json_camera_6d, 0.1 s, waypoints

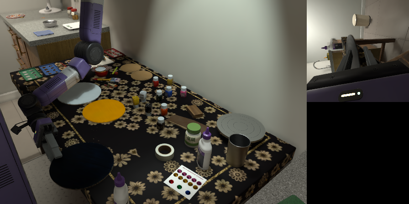R -335 195 859, 56 69 -45, -41 71 57, 36. Camera 618, 0 -85 -53
{"arm": {"position": [-0.335, 0.195, 0.859], "rotation": [-0.718, 0.139, -0.682, -0.408, 0.710, 0.574], "gripper": 0.036}}

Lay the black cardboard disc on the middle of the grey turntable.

{"arm": {"position": [-0.330, 0.197, 0.853], "rotation": [-0.718, 0.134, -0.683, -0.409, 0.712, 0.570], "gripper": 0.000}}
